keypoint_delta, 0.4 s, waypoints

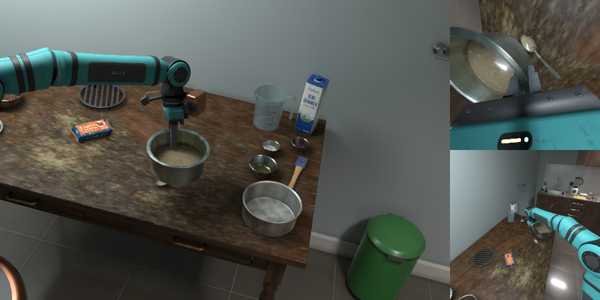R -34 1020 1302, 9 96 -27, -24 28 93, 14. Camera 1172, 8 62 78, 99 -13 0

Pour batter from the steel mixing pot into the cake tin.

R614498501496502509504495482
